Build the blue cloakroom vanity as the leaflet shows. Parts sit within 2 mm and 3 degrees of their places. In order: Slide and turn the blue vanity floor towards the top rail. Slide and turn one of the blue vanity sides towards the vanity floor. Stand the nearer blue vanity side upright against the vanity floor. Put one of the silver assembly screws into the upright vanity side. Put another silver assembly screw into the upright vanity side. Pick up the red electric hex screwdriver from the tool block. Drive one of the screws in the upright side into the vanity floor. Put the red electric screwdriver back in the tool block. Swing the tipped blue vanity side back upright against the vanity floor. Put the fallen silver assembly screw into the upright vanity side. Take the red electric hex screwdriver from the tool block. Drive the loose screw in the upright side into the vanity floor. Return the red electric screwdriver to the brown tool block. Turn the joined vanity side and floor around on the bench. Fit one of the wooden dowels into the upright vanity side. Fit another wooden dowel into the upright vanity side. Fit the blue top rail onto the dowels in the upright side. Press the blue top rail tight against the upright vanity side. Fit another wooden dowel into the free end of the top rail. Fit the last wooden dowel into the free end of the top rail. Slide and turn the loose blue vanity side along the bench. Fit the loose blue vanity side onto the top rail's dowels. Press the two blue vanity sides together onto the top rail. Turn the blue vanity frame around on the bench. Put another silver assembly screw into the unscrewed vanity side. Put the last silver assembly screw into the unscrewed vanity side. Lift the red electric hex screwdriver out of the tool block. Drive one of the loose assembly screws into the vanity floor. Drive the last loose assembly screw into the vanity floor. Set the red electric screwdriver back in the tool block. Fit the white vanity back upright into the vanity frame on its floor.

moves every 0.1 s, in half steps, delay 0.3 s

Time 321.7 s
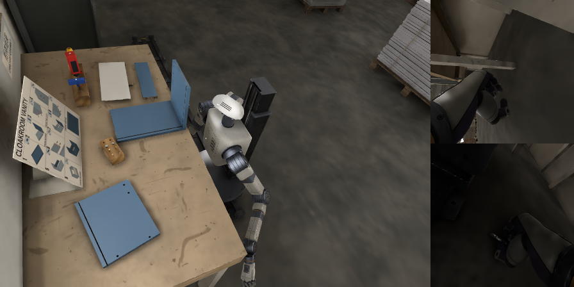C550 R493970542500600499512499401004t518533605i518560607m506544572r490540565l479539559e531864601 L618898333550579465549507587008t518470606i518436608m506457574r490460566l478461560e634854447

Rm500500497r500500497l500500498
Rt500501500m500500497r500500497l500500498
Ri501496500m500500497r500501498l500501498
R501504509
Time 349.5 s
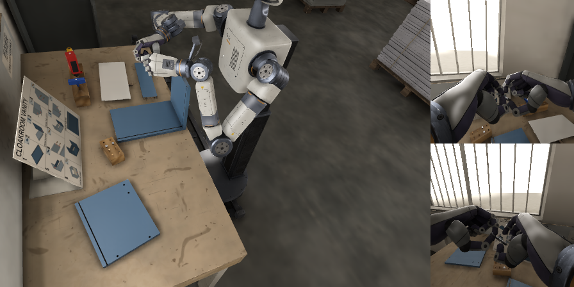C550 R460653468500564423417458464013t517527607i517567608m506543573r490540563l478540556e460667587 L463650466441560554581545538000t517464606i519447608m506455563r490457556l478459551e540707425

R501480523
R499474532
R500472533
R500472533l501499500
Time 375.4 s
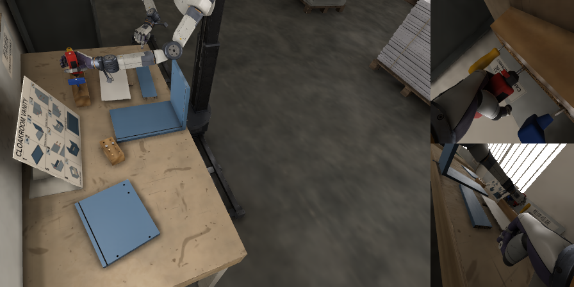C550 R424740636484588456469453417000t521545581i517548624m506544574r490540566l478539560e413700757 L350718530419507442557490419037t515480624i521426626m504429625r487428622l472429609e477698570

Lt500496500i500507500m500505500r500505500l500505500
Lt500496500i500502500m500505500r500505500l500505500
Lt499496500m500505500r500505500l500505500
Lt499496500m500505500r500505500l500505500
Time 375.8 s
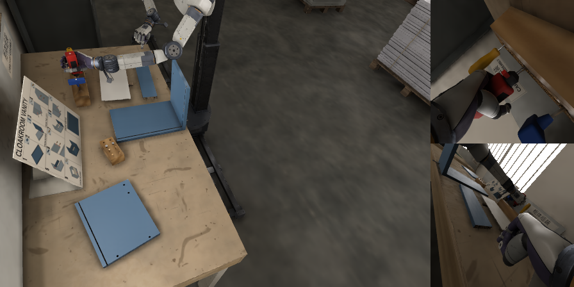C550 R424740636484588456469453417000t521545581i517548624m506544574r490540566l478539560e413700757 L350718530419507442557490419026t516475624i521434626m504436625r487435622l472436609e477698570

Lt500496500m500505500r500505500l500505500
Lt500501500m500505500r500505500l501500500
Lm500505500r500505500
Lm500505500r500505500
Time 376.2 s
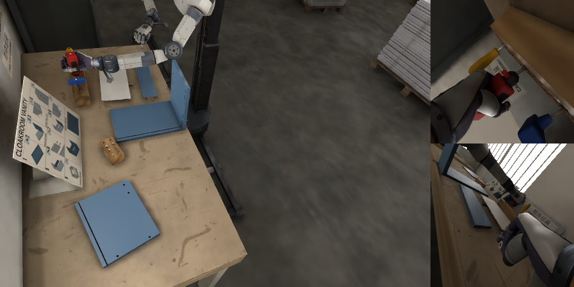C550 R424740636484588456469453417000t521545581i517548624m506544574r490540566l478539560e413700757 L350718530419507442557490419018t515472624i521435626m504442625r487441622l472441610e476698570

Lt501486497i500508498m500502498r500501500l500502499
Lt502473491i500514495m500504496
Lt504466486i499518493m500505496
Lt503471488i499515495l501503499
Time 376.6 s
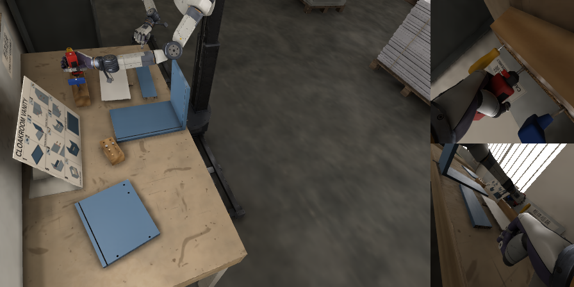C550 R424740636484588456469453417000t521545581i517548624m506544574r490540566l478539560e413700757 L350718530419507442557490419016t515472624i521435626m504448626r487447622l472440610e477698570

Lt503475489i499513496
Lt502476490
hold
hold
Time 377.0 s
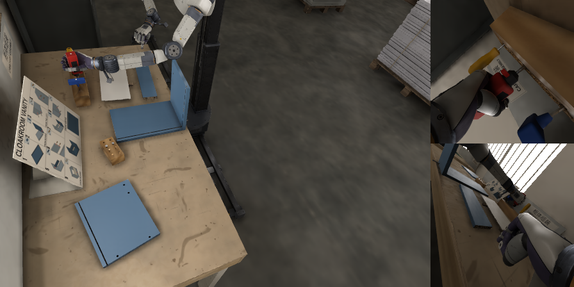C550 R424740636484588456469453417000t521545581i517548624m506544574r490540566l478539560e413700757 L350718530419507442557490419002t516464622i520440624m504453621r487446622l472441609e476698570

hold
Le505490485
Le508480476
Le509478473
Le507480477
Le505480478
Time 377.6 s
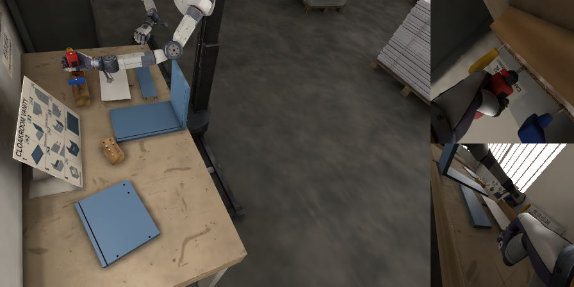C550 R424740636484588456469453417000t521545581i517548624m506544574r490540566l478539560e413700757 L350718530419507442557489419003t515465622i520440624m504453621r487446622l472441609e477696567

Le503478479
Le503480482
Le501480483
L500498500
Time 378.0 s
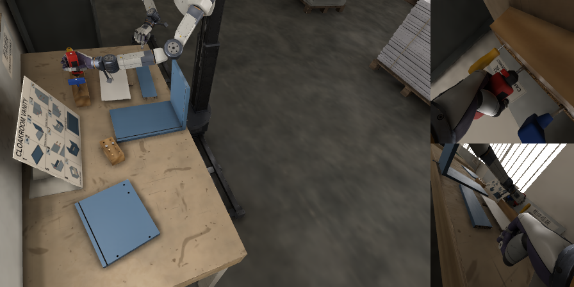C550 R424740636484588456469453417000t521545581i517548624m506544574r490540566l478539560e413700757 L350718530419507442557489419003t515465622i520440624m504453621r487446622l472441609e478692563

L500490500
L499476503
L498456501
L499444503
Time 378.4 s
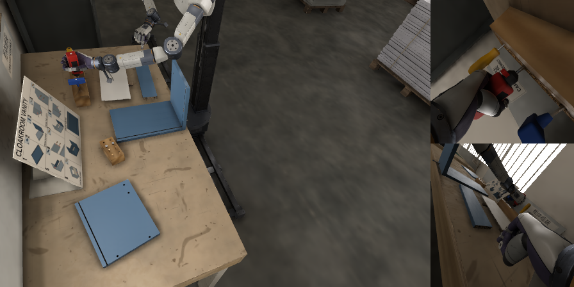C550 R424740636484588456469453417000t521545581i517548624m506544574r490540566l478539560e413700757 L350718530419507442557489419003t515465622i520440624m504453621r487446622l472441609e479689560

L499440503
L501440502
L504438502
L509434506
